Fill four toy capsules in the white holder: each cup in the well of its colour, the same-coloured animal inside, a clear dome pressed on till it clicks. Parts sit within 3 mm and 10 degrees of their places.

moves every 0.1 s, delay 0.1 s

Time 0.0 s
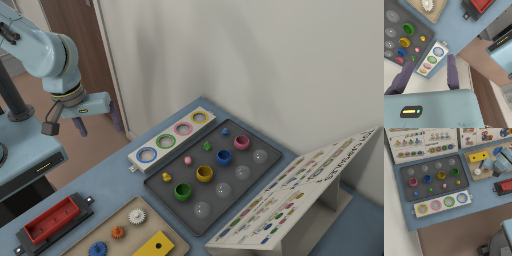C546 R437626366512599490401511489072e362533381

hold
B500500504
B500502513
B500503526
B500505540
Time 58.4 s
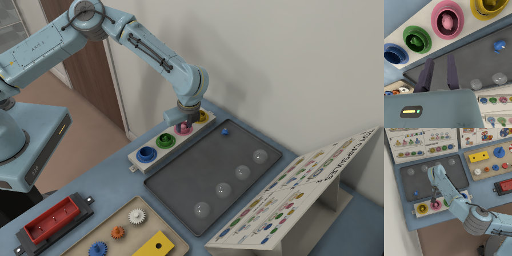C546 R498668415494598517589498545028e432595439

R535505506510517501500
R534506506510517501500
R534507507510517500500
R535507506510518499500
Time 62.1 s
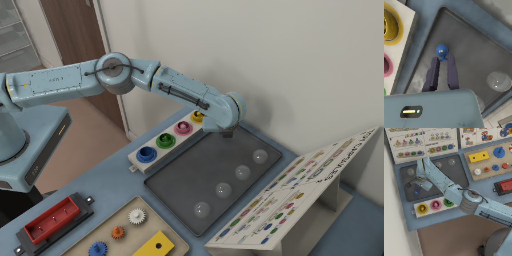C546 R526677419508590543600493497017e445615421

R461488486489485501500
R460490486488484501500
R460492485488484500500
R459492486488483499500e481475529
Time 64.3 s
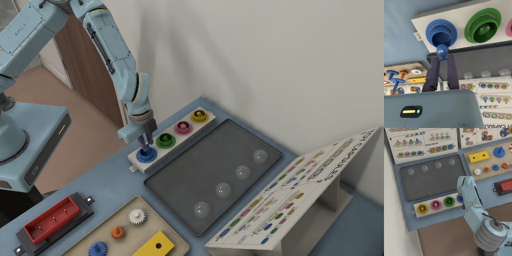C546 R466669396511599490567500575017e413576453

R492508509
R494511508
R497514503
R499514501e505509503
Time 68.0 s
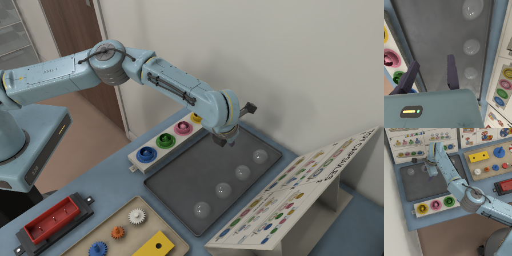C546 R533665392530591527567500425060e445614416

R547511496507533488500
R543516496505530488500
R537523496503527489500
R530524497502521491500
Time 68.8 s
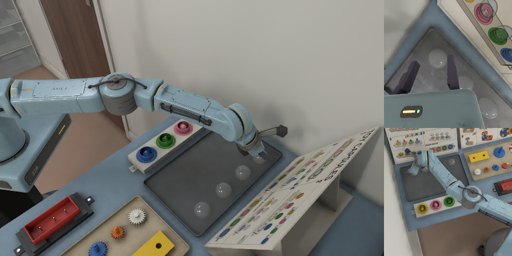C546 R555676390557581510518500402060e448630409

hold
R500500500
hold
hold
R501513501
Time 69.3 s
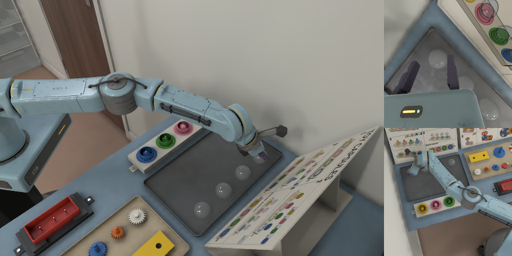C546 R555676390558581510518500402060e448630409

R502525501
R502524501
R500513500
R499505500
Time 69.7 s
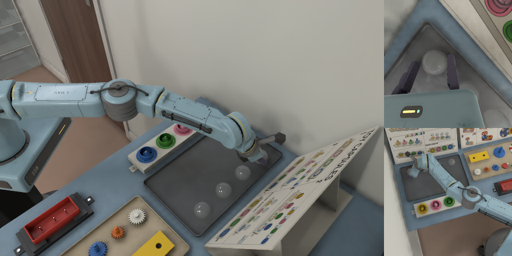C546 R556684390558581510518500402060e448635407

R500503500
hold
hold
hold
R500500500500500500480
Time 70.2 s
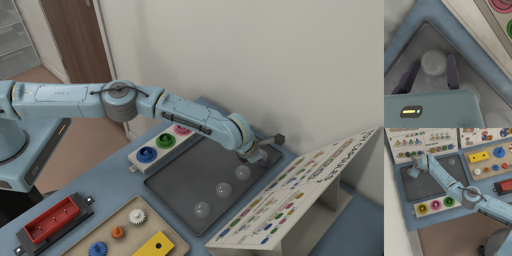C546 R556685391558581510518500402060e448635407

hold
hold
hold
hold
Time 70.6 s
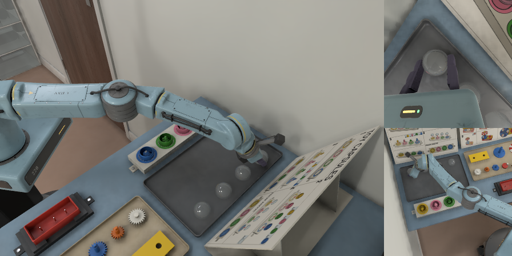C546 R556685391558581510518500402047e448635407

hold
hold
R500500500500500500490
hold
hold
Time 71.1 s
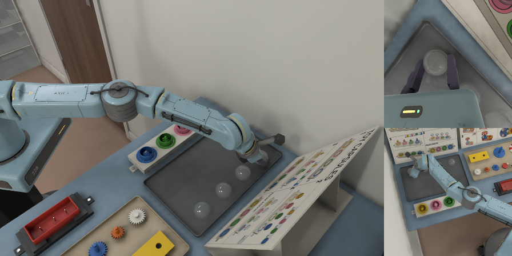C546 R556685391558581510518500402046e448635407

hold
hold
R498491502
R495482505
R487477513500498500500e495483535
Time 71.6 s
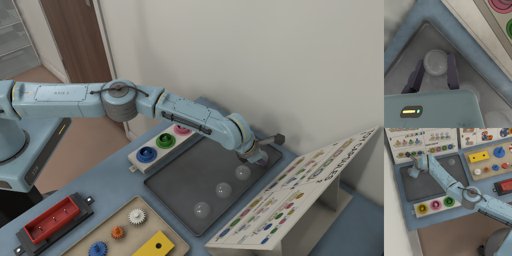C546 R555683391558581510518500402045e448632410

R479480520500496500500
R474480526500496500500
R469480531500496500500
R464480536500495501500e480474552
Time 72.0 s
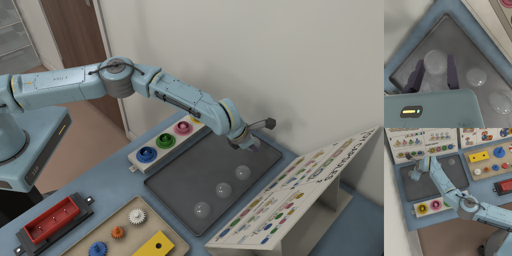C546 R546674400558580513523500403045e442622431

R462481538500494501500e476474549
R462484537500494501500e474475544
R461487538500493501500e472476541
R462491539499494501500e470479539
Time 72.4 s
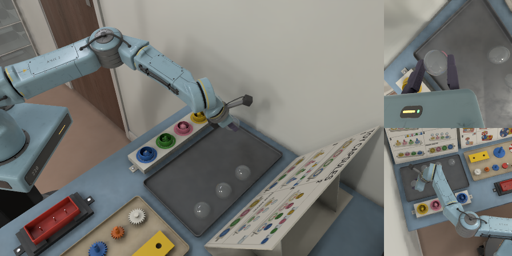C546 R529666416556580519532500405045e431611451

R461496539500494500500e469482537
R462504538500494500500e470489534
R469520531500495501500e477503528
R478530522500496501500
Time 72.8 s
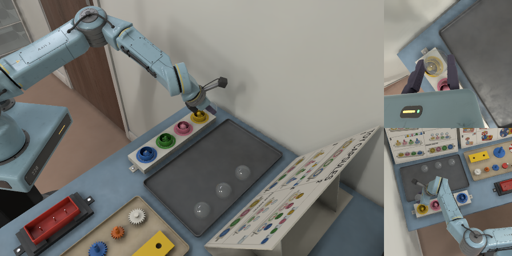C546 R513666432555580524540500408045e419607466

R489523511
R496510504
R500504501
R500503500
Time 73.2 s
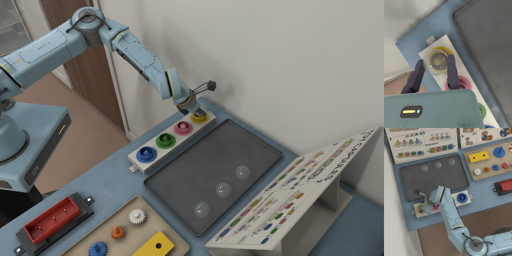C546 R508674436553581525542500409046e417610468

hold
hold
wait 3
R500501499
R500502499
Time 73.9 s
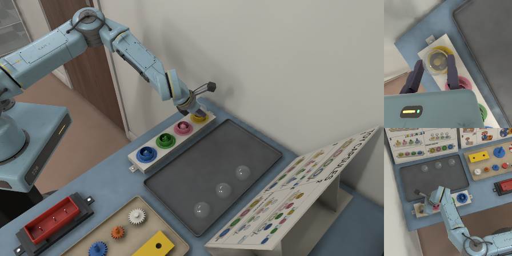C546 R508675436553581525542500409048e417610468

R500505499
R500508500
R500507500
R500504500
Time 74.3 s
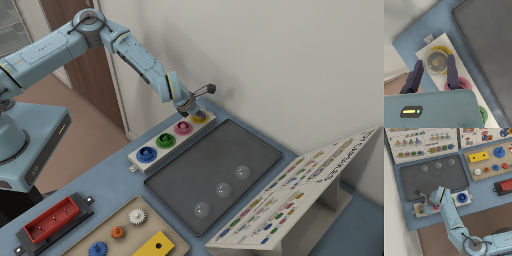C546 R508677436553581525542500409048e418612468

R500502500
hold
hold
R500504500
R500507500
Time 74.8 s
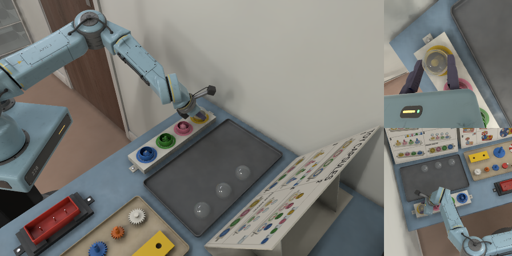C546 R508678436553581525542500409048e418612468

R500510500
R500512500
hold
hold
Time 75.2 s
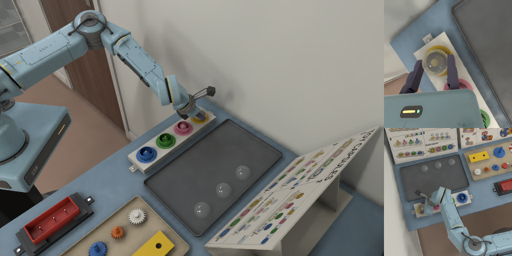C546 R508678435554580526542501409048e418612468

hold
R500505500
R500499500e497501503
R500496500
R500494501
R500495500
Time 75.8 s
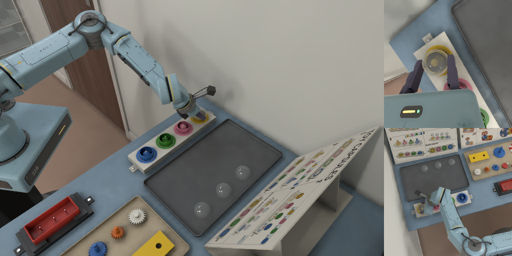C546 R508677436553581525542500409048e418612468

R500498500
hold
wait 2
R500503499
R500506499
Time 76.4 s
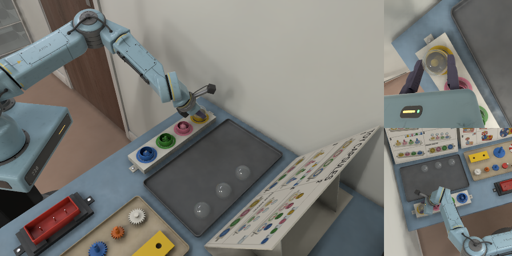C546 R508677436553581525542500409048e418611468

hold
R500501500500500500510
hold
hold
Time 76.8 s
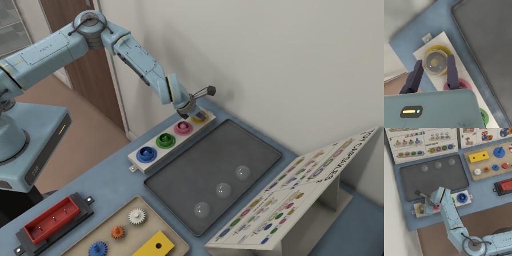C546 R508678435553581525542500409051e418612468

hold
hold
R500498499
R501497498
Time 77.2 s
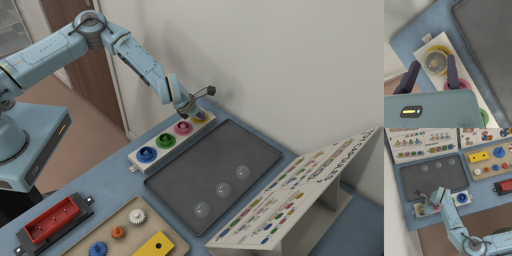C546 R508678435553581525542500409058e418612468

R501497498
hold
hold
hold
R500487500500500500503
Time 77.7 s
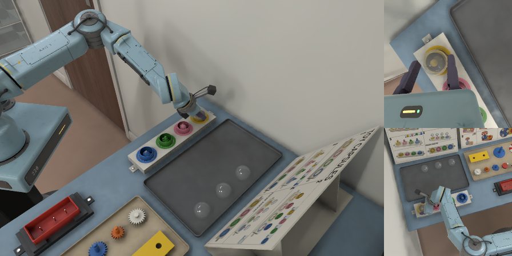C546 R509677435553581525542500409058e418611468

R500472499e496483499
R502458494500501500500e497474494
R506454487500502500500e500472489
R512457475500504501500e507478482
